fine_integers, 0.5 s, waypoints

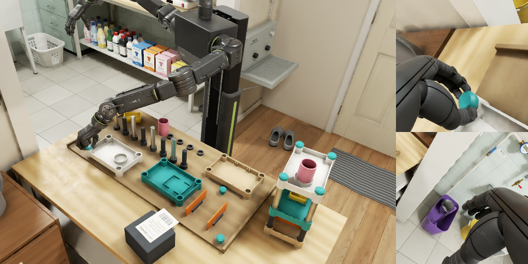R 501 -381 1171, 0 0 -100, 97 25 0, 81, tips 13 -10 103, 18 89 104, 3 90 105, -11 90 102, -24 88 86. L 712 109 899, 1 -2 -100, -97 26 -1, 20, tips 13 -23 104, 20 -56 105, 5 -56 104, -9 -36 48, -18 -35 43. Base. Camera 1049 1180 1796, -52 -61 -61, -79 61 6
50092,-38122,117130,-19178,-24881,-20,8060,1254,-1036,10329,1774,8901,10427,332,8964,10528,-1054,8992,10217,-2367,8785,8576,71228,10932,89914,19077,-24852,386,2001,1306,-2302,10399,2021,-5574,10498,504,-5552,10449,-851,-3575,4754,-1850,-3491,4283,0,0,0

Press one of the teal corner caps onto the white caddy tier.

50017,-38120,117160,-19367,-24728,-7,8060,1252,-1034,10329,1776,8898,10428,330,8961,10528,-1056,8989,10218,-2368,8783,8577,71153,10920,88629,19035,-24811,335,0,1813,-6368,8110,1629,-3195,9482,416,-3513,9453,-849,-3653,4677,-1781,-3414,4295,29,-46,-7
